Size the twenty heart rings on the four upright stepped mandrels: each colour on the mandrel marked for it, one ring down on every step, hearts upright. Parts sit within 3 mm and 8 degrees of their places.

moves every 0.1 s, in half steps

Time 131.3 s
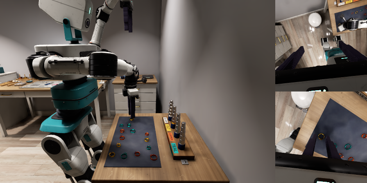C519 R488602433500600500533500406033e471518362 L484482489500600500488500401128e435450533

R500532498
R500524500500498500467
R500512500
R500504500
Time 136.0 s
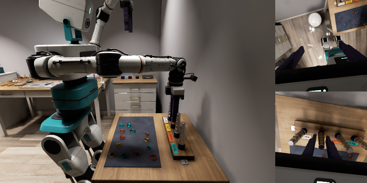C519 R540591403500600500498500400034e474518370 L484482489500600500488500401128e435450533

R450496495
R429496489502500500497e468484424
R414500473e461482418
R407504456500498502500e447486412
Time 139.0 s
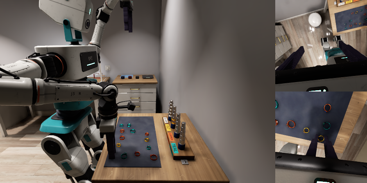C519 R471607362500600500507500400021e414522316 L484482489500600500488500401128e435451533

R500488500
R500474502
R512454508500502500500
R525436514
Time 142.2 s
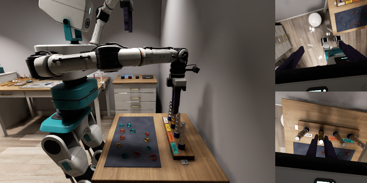C519 R542581403500600500498500400021e474514371 L484482489500600500488500401128e435450533

R500526500
R500518500500500500511
hold
R500502500
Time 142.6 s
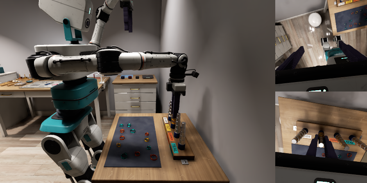C519 R542587403500600500498500400026e474516371 L484482489500600500488500401128e435450533

hold
hold
hold
R484498499
R465498498e487484462
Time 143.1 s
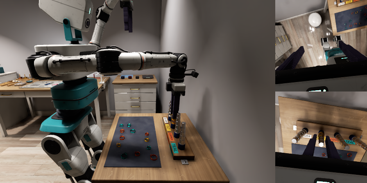C519 R541587403500600500498500400032e474516369 L484482489500600500488500401128e435450533

R444498494500492500497
R429500490500478500500
R441504488500446500500
R461506487500416502500
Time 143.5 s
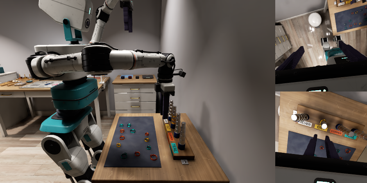C519 R529586402501600500512500401029e468513356 L484482489500600499488499401128e435451533

R473510485500402502500e490504477
R477510484500400502500e488502478
R477510484500400502500e486508476
R476512482500400500500e486508476
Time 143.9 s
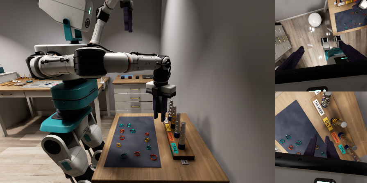C519 R522589398500600500582500442029e465515350 L484482489500600499488499401128e435450533

R478512482498400500500e486508478
R480512481498400500500e486506480
R480514481500400500500e484510477
R480514481500400500500e481510475
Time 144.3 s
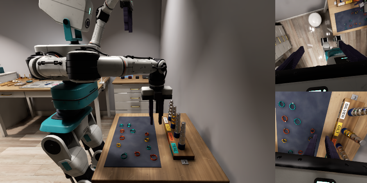C519 R518592394500600500599500515029e461517345 L484482489500600500488500401128e435450533

R480514481500400500500e482506477
R480516481500402500500e484508480
R482516481500402500500e482508479
R480516481500400500500e485508482
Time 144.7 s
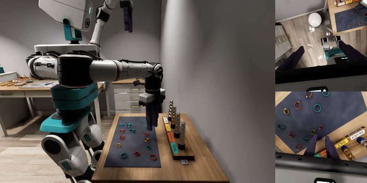C519 R513595390500600500561500579029e457518340 L484482489500600500488500401128e435450534

R480516481500400500500e482508481
R483516483500400500500e485506484
R483516485500404500500
R483516485500412500500
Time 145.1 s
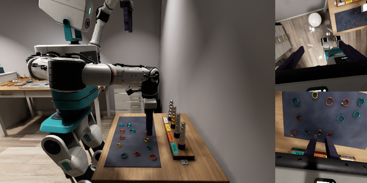C519 R509599386500600500490500599029e454520336 L484482489500600500488500401128e435451533

R486512490500432500500
R493508493500458500500
R498504498500480500500
hold
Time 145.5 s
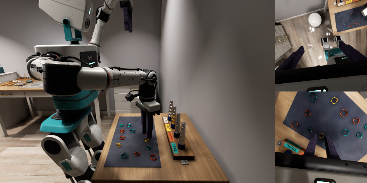C519 R507601384500600500456500590029e452521335 L484482489500600500488500401128e435451533

hold
hold
R498516500
R498532498
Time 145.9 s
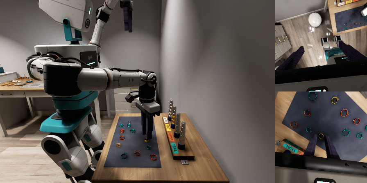C519 R507603384500600500455500589029e452522335 L484482489500600500488500401128e435451533

R498532498
R500524500500500500471
R500514500
R500504500
